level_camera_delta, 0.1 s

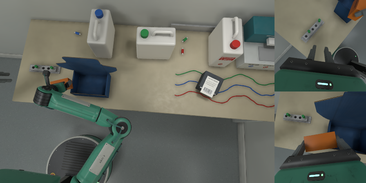R -446 900 227, -10 87 48, 97 -1 23, 99. L -731 876 261, 45 87 22, 46 -1 -89, 29. Base. Camera 1883, -2 98 20, 100 2 0

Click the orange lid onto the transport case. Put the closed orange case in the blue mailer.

R554500492499513500486 L500500500 B500500500
